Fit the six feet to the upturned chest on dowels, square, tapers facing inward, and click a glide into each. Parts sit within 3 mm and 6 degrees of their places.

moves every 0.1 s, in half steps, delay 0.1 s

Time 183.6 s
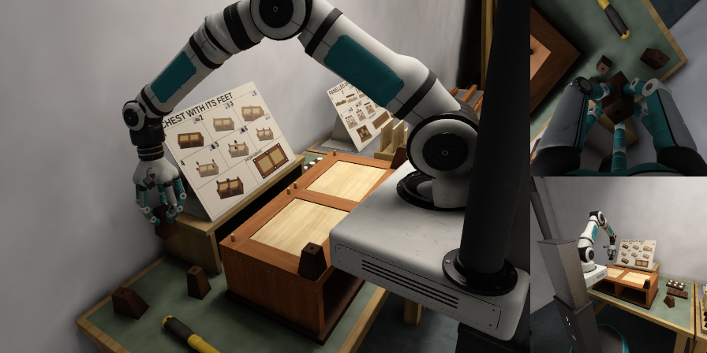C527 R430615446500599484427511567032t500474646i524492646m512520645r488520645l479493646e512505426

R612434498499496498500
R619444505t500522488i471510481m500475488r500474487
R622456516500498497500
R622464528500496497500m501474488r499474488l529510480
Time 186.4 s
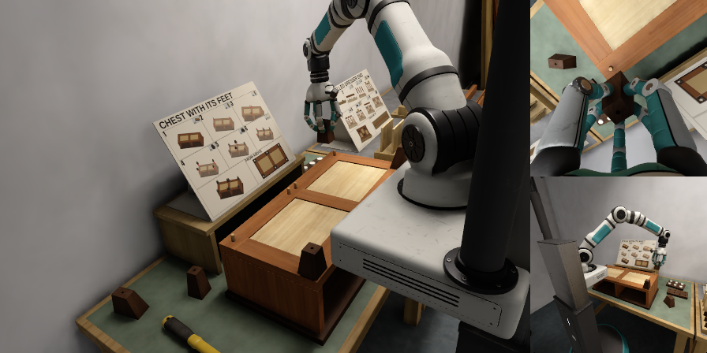C527 R535615551503599484419512558032t500474646i524492646m512520645r488520645l479493646e555511470

R500502497r498475489l530508480
hold
hold
hold
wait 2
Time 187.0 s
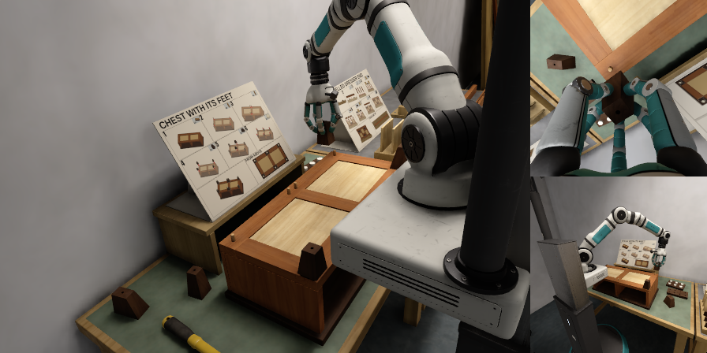C527 R535615551503599484419512558032t500474646i524492646m512520645r488520645l479493646e555511470

R499496496
hold
Ri469508479m502476489l530508479
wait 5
R508504491
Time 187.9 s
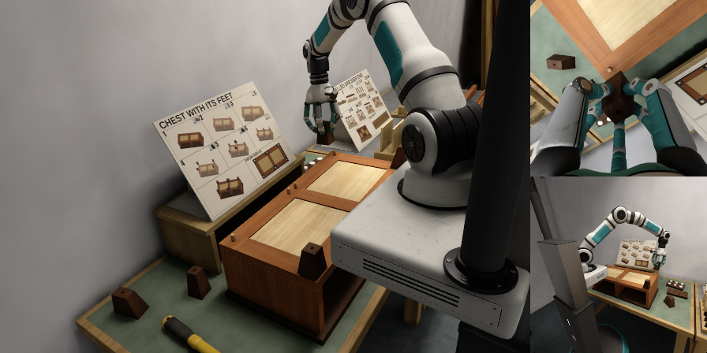C527 R535615551503599484419512558032t500474646i524492646m512520645r488520645l479493646e555511470

R518510484501500502500
R526510478
R526510475
R522510479
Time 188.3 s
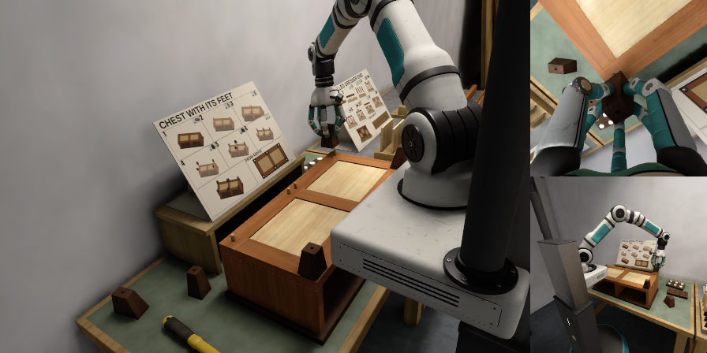C527 R540618546502599484419511558032t500474646i524492646m512520645r488520645l479493646e557508468

R515510486
R507510492
R502508496
R500506497
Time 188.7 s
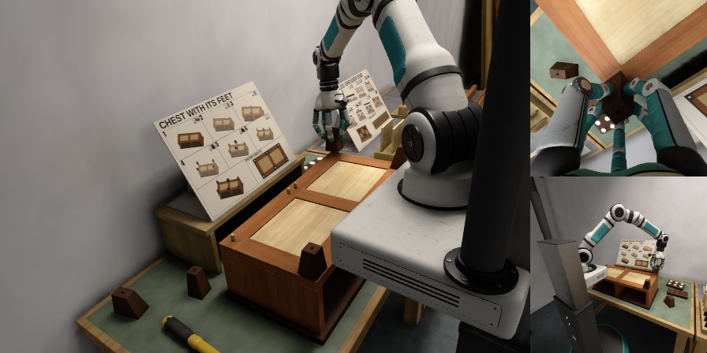C527 R541620545502599484419511558032t500474646i524492646m512520645r488520645l479493646e557508468

R500506497
R500508497501500502500
R500508497m502477490r498476490l531507479
hold
